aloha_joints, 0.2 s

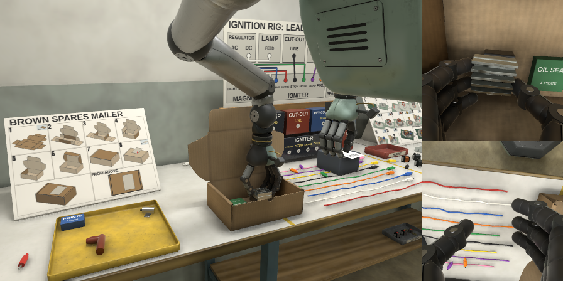R joints 100 51 -118 131 -71 -8 67, 375 -234 178, -1 0 -100, -18 98 0, 45, tips 0 -32 145, 23 31 147, 0 31 147, -23 31 147. L joints 77 0 -112 74 -66 -7 75, 488 -40 41, 1 1 -100, 0 100 1, 44, tips 0 30 145, 23 -30 147, 0 -31 147, -23 -25 146. Torso joints 845. Base. Camera -224 429 416, 89 -38 -25, -40 -92 -1
[1.350, -0.007, -1.955, 1.285, -1.145, -0.121, 1.309, 0.35, 0.000, 0.030, 0.145, 0.023, -0.030, 0.147, 0.000, -0.031, 0.147, -0.023, -0.025, 0.146, 1.746, 0.892, -2.061, 2.294, -1.234, -0.143, 1.168, 0.36, 0.000, -0.032, 0.145, 0.023, 0.031, 0.147, 0.000, 0.031, 0.147, -0.023, 0.031, 0.147, 0.845, 0.000, 0.000, 0.000]

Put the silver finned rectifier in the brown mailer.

[1.351, -0.006, -1.955, 1.286, -1.145, -0.121, 1.309, 0.23, 0.000, 0.028, 0.145, 0.023, -0.028, 0.146, 0.000, -0.029, 0.146, -0.023, -0.025, 0.146, 1.746, 0.892, -2.061, 2.294, -1.234, -0.143, 1.169, 0.36, 0.000, -0.032, 0.145, 0.023, 0.030, 0.147, 0.000, 0.031, 0.147, -0.023, 0.031, 0.147, 0.845, 0.000, 0.000, 0.000]
